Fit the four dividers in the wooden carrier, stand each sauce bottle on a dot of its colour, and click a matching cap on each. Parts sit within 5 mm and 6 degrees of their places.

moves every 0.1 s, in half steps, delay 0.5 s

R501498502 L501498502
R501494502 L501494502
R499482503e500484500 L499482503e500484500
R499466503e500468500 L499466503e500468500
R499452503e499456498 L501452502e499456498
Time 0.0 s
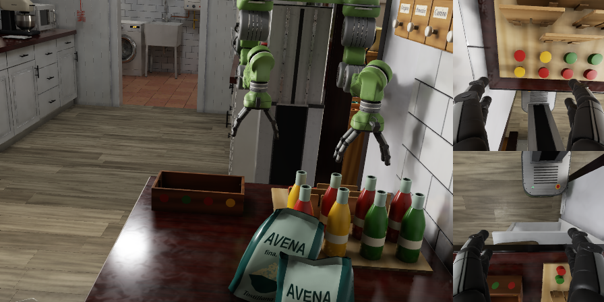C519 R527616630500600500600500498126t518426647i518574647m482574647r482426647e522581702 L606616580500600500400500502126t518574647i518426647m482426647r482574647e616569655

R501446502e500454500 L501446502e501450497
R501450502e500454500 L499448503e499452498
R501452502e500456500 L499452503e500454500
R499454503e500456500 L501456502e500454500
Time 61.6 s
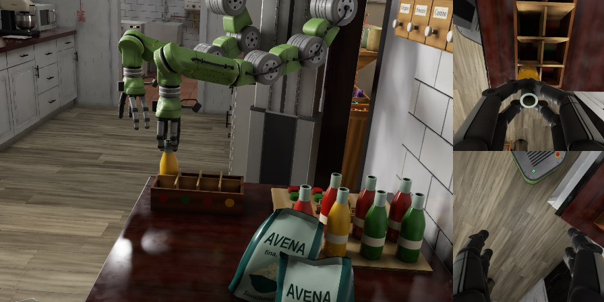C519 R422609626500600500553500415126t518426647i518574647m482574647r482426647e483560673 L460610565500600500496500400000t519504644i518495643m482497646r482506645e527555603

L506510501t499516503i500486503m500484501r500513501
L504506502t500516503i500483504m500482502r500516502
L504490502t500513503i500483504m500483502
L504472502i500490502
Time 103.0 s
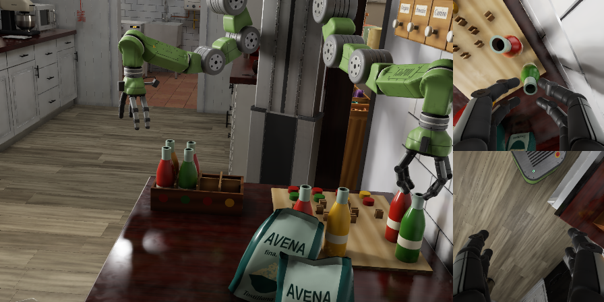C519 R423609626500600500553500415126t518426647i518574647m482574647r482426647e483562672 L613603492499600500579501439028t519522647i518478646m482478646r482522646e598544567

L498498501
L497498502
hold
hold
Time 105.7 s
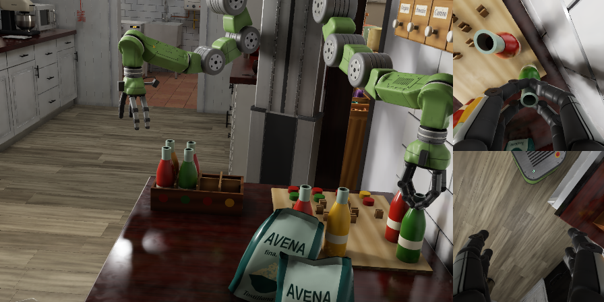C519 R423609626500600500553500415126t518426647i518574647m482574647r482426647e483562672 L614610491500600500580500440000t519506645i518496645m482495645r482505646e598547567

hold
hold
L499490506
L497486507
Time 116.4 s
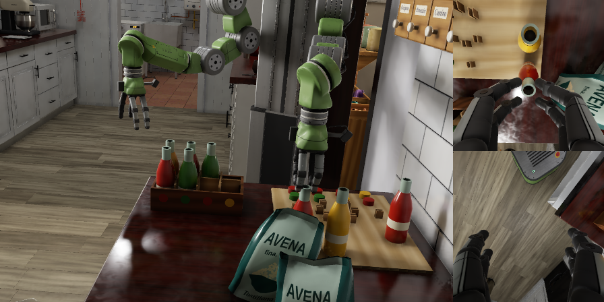C519 R422609626500600500553500415126t518426647i518574647m482574647r482426647e483562672 L548605494500600500496500400019t518517647i518482647m482482647r482519646e567545570

Li500506500m500505500r500495500
Lt500502500i500506500m500505500r500494500
Li500505500m500505500r500494500
Lt500494498i500508496m500508496r500492496
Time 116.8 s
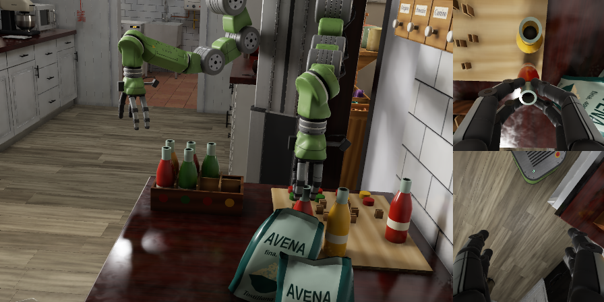C519 R422609626500600500553500415126t518426647i518574647m482574647r482426647e483562672 L548610494500600500496500400006t518510647i518487647m482488647r482515647e567547570

Lt500484492i500520488m500520488r500480488
Lt500475486i500533477m500532478r500467477
Lt500477487i500533478m500532478r500466478
Lr500467478
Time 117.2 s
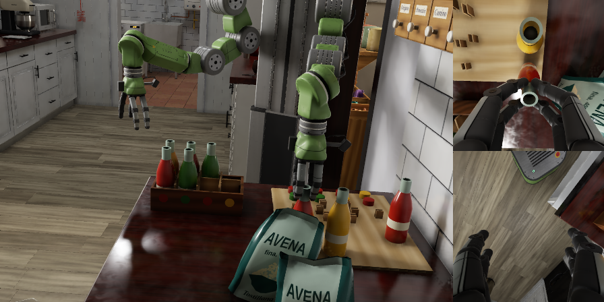C519 R422609626500600500553500415126t518426647i518574647m482574647r482426647e483562672 L548610495500600500496500400002t518511647i518493647m482493647r482508647e567547570

hold
hold
hold
hold
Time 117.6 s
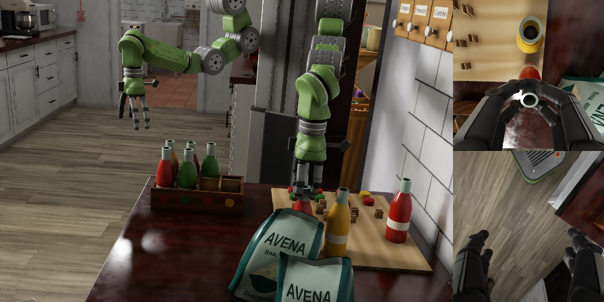C519 R422609626500600500553500415126t518426647i518574647m482574647r482426647e483562672 L548610494500600500496500400000t518506645i518496645m482496645r482506646e567547570

hold
L500490504
L500484504e497486495
L495476508
L490468514
L479458523t500475485i500535474m500535475r500463474
L468446532t500473482i500539469m500539470r500460469
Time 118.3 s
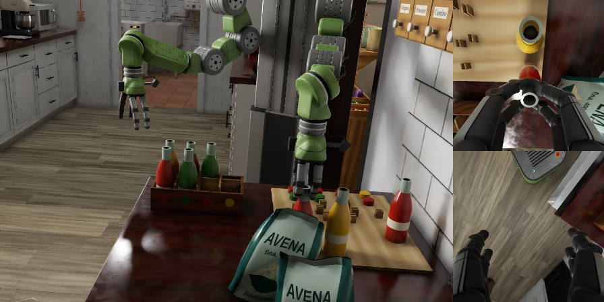C519 R422609626500600500553500415126t518426647i518574647m482574647r482426647e483562672 L548610494500600500496500400000t519506645i518497645m482496645r482506646e567547570

L455442545t500470479i500542464m500541465r500457464
L444440554r500457465
L435444562m500541466
L429452568
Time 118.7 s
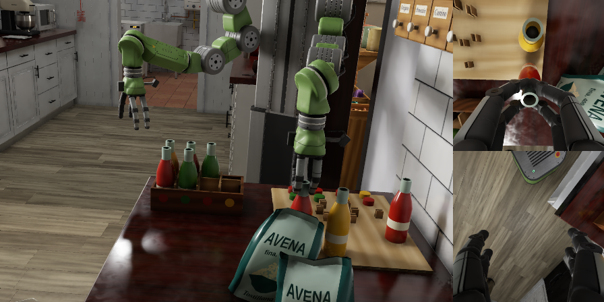C519 R422609626500600500553500415126t518426647i518574647m482574647r482426647e483562673 L547607496500600500496500400000t519506645i518497645m482496645r482506646e566546571

L424466574
L420480576
L417490578
L417494578
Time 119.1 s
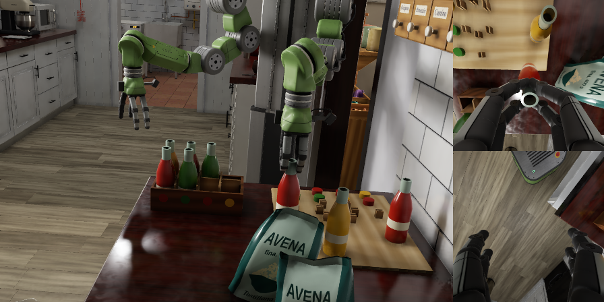C519 R422609626500600500553500415126t518426647i518574647m482574647r482426647e483562673 L540597502500600499496499400000t519506645i518497645m482497645r482506646e563545577

L418496580
L420496579
L425496573
L433496566
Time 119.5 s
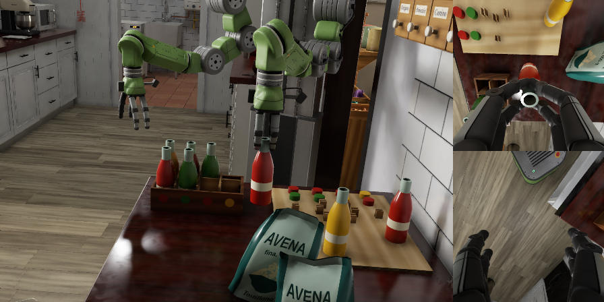C519 R422609626500600500553500415126t518426647i518574647m482574647r482426647e483562672 L525589516500600499496499400000t519506645i518497645m482497645r482506646e557545586

L446498553
L461496539
L477496524
L490496514
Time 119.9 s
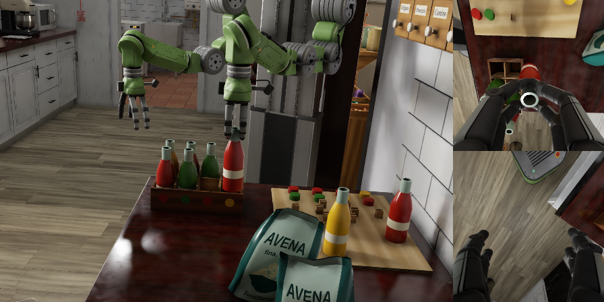C519 R422610626500600500553500415126t518426647i518574647m482574647r482426647e483562672 L505588535500600499496499400000t519506645i518497645m482497645r482506646e550547594

hold
hold
hold
hold
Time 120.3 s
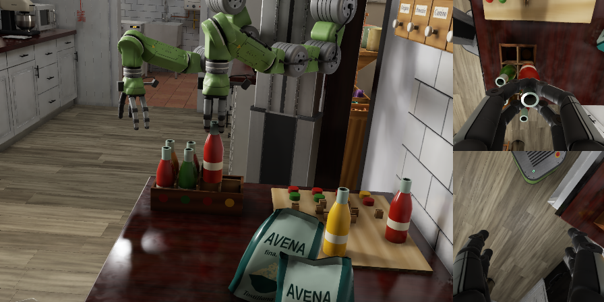C519 R422610626500600500553500415126t518426647i518574647m482574647r482426647e483562672 L492588546501600499496499400000t519506645i518497645m482497645r482506646e545547599

hold
L506498501
Le499488498
hold
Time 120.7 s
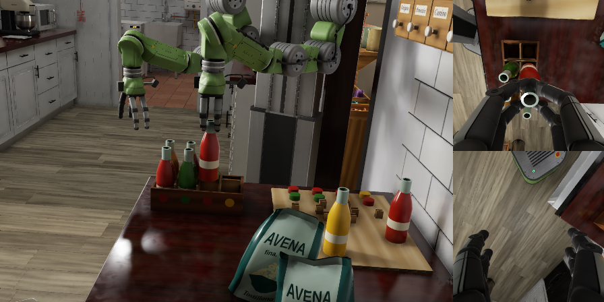C519 R422610626500600500553500415126t518426647i518574647m482574647r482426647e483562672 L490588548500600500496500400000t519506645i518497645m482497645r482506646e544547599

L503496501
hold
hold
L502504503
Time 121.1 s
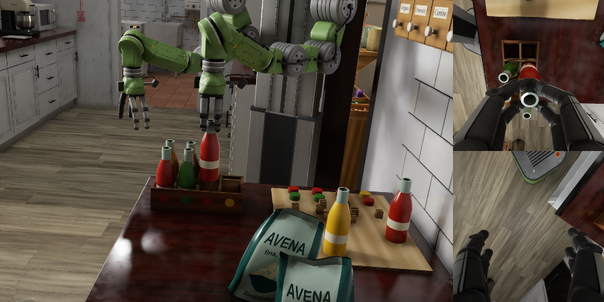C519 R422610626500600500553500415126t518426647i518574647m482574647r482426647e483562672 L490588548500600500496500400000t519506645i518497645m482497645r482506646e544548599

L501514506
L503524505
L503526505
L504530502
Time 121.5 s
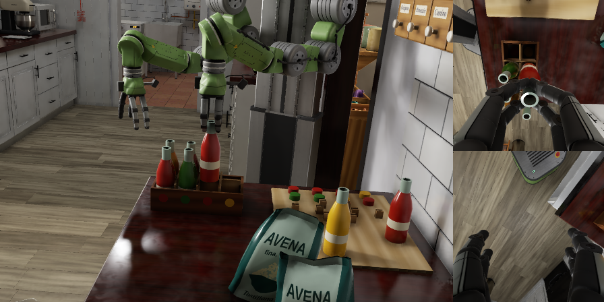C519 R422610626500600500553500415126t518426647i518574647m482574647r482426647e483562672 L491589548500600500496500400000t519506645i518497645m482497645r482506646e545547599

L504532502
L504542502
L503550501
L501548502
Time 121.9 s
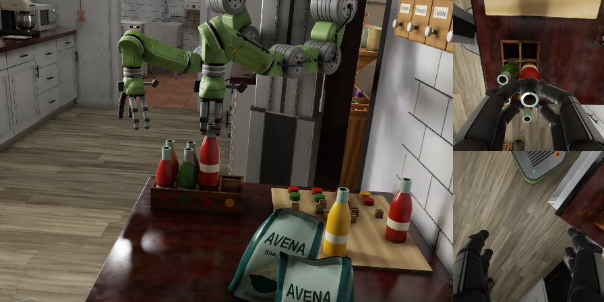C519 R422610626500600500553500415126t518426647i518574647m482574647r482426647e483562672 L490592548500600500496500400000t519506645i518497645m482497645r482506646e545549600

L503538501
L504528502
L504520502
L502508503
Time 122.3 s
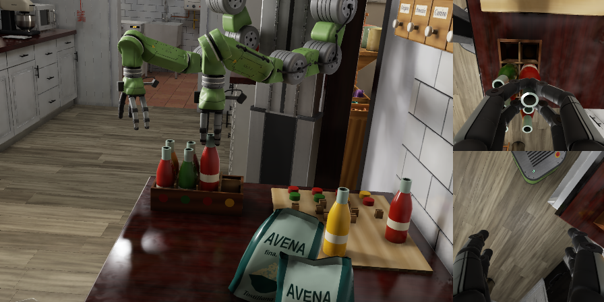C519 R422610626500600500553500415126t518426647i518574647m482574647r482426647e483562672 L491600548500600500496500400000t519506645i518497645m482497645r482506646e545554600

hold
hold
hold
L503506501t499471481i500541466m500540467r500458466
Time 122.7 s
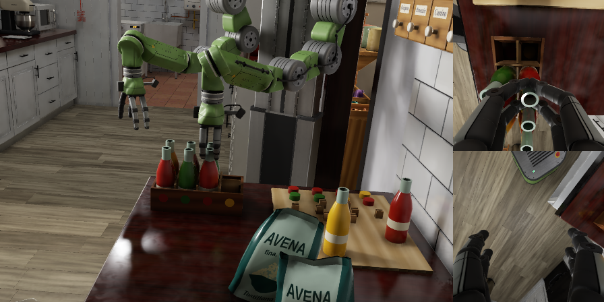C519 R422610626500600500553500415126t518426647i518574647m482574647r482426647e483562672 L491610548500600500496500400000t519506645i518497645m482497645r482506646e546559601

L503508501t499480488i500530478m500529479r500468478
Lt499500498i500504495m500504496r500494495
Lt500514502i500484501m500484502r500514501
L504496502t500515502i500482502m500482502r500516501
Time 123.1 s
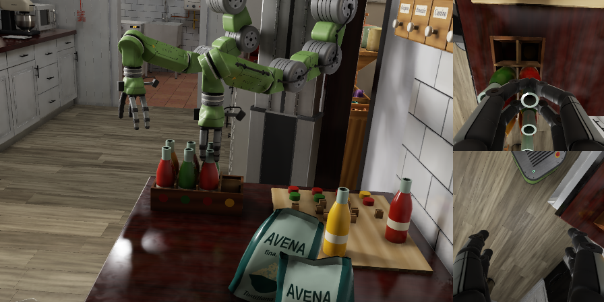C519 R422609626500600500553500415126t518426647i518574647m482574647r482426647e483562672 L491610549500600500496500400000t519506645i518497645m482497645r482506646e546560601

L503476501t500514502i500483503r500515502
L503450501
L506436501t500502500i500497500r500503500
L516440499500498500500
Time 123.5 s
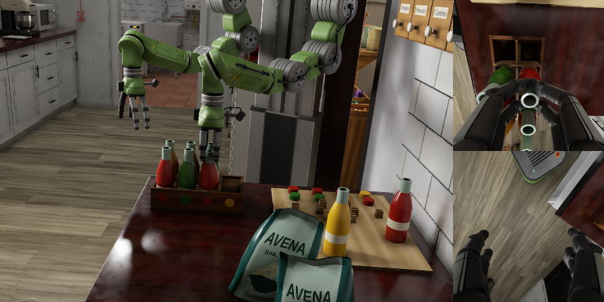C519 R422609626500600500553500415126t518426647i518574647m482574647r482426647e483562672 L491611548500600499496499400000t519507645i518496645m482496645r482506645e546560601

L532454494500494500500t500499500
L558476487502488499500
L580494481502482499500
L596502475502478499500
